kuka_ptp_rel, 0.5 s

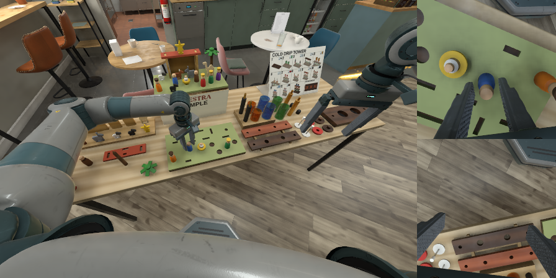R joints 91 65 -74 122 100 -104 59, 479 -353 280, 0 0 -100, 0 100 0, 128. L joints 71 38 -85 117 -106 91 -49, 513 149 63, 0 -1 -100, -79 61 -1, 39. Torso joints 662. Base. Camera 129 7 639, 60 7 -80, 11 -99 0

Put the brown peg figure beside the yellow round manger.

R: PTP_REL {A1 0.00, A2 -0.05, A3 0.00, A4 -0.03, A5 -0.01, A6 -0.01, A7 0.01}
L: PTP_REL {A1 3.50, A2 10.81, A3 4.20, A4 1.59, A5 6.03, A6 2.01, A7 -5.96}
L: GRIP(44.6)
